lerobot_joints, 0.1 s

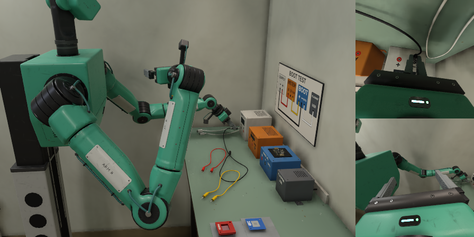R joints 41 21 -6 127 -60 82 -20, 385 -88 1319, -31 95 -7, 95 31 -1, 110. L joints 32 32 -11 69 35 -56 -3, 780 481 873, 68 0 -73, 1 100 1, 9. Torso joints 708. Base. Camera 363 -1129 1530, 6 94 -34, 100 -7 -2
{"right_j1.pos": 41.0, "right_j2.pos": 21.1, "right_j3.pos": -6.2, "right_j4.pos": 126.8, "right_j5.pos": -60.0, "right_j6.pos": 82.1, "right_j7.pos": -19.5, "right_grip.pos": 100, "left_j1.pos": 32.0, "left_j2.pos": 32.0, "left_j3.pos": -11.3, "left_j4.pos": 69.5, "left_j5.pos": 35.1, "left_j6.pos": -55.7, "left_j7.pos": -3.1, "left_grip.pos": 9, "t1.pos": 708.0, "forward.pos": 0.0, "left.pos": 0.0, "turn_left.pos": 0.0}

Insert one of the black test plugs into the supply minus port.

{"right_j1.pos": 40.9, "right_j2.pos": 21.1, "right_j3.pos": -6.2, "right_j4.pos": 126.8, "right_j5.pos": -60.0, "right_j6.pos": 82.1, "right_j7.pos": -19.5, "right_grip.pos": 100, "left_j1.pos": 32.8, "left_j2.pos": 31.9, "left_j3.pos": -11.5, "left_j4.pos": 68.2, "left_j5.pos": 35.3, "left_j6.pos": -55.4, "left_j7.pos": -3.7, "left_grip.pos": 0, "t1.pos": 708.1, "forward.pos": -0.1, "left.pos": 0.0, "turn_left.pos": 0.0}
